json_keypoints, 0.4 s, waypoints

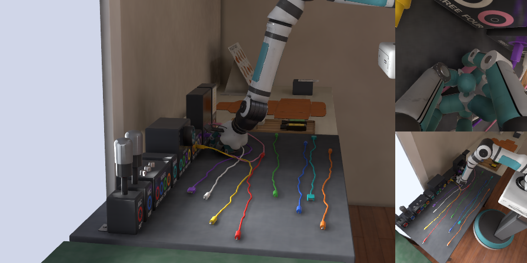R 674 -30 4, 51 -52 -69, -53 -82 22, 16, tips 0 12 127, 16 -6 147, 10 16 148, 13 -9 106, 22 8 82. Base. Camera 359 1984 519, 19 -96 -21, -98 -19 0
{"arm": {"points": [613.2, 32.1, 86.3, 683.6, -15.3, -0.3, 664.7, -44.4, 7.5], "thumb": [0.0, 12.5, 127.2], "index": [16.0, -6.3, 147.3], "middle": [9.7, 15.7, 148.2], "ring": [13.5, -9.4, 105.8], "little": [21.8, 8.5, 82.2]}, "base": [0.0, 0.0, 0.000]}

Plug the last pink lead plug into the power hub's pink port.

{"arm": {"points": [612.2, 31.0, 84.2, 684.3, -11.8, -4.5, 661.2, -48.1, 5.3], "thumb": [0.0, 27.4, 102.6], "index": [8.5, 8.3, 139.6], "middle": [12.3, -2.0, 138.4], "ring": [12.1, -17.2, 93.6], "little": [19.4, 5.8, 93.1]}, "base": [0.0, 0.2, 0.000]}
